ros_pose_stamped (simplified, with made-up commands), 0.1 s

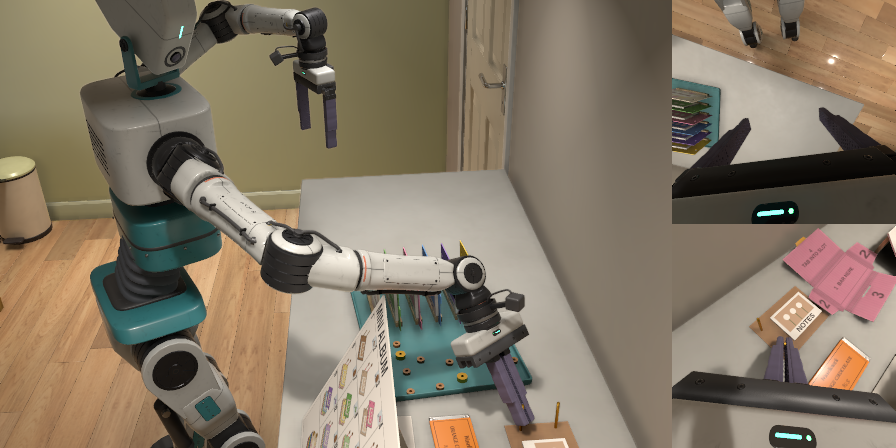R 418 -749 857, 10 -56 -82, -98 -18 0, 4. L 439 37 1101, 0 0 -100, 0 100 0, 128. Base. Camera -244 -1449 1761, 38 79 -49, 89 -46 -6
right_pose: {position: {x: 0.4180, y: -0.7489, z: 0.8569}, orientation: {x: 0.732, y: -0.613, z: 0.229, w: 0.189}}
right_gripper: {position: 0.0039}
left_pose: {position: {x: 0.4388, y: 0.0369, z: 1.1009}, orientation: {x: 0.000, y: 1.000, z: 0.000, w: 0.000}}
left_gripper: {position: 0.1280}
base: {forward: 0.0000, left: 0.0000, turn_left: 0.000}

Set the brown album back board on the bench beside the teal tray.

right_pose: {position: {x: 0.4236, y: -0.7382, z: 0.8599}, orientation: {x: 0.732, y: -0.613, z: 0.230, w: 0.189}}
right_gripper: {position: 0.0004}
left_pose: {position: {x: 0.4388, y: 0.0371, z: 1.1009}, orientation: {x: 0.000, y: 1.000, z: 0.000, w: 0.000}}
base: {forward: -0.0001, left: -0.0001, turn_left: 0.000}
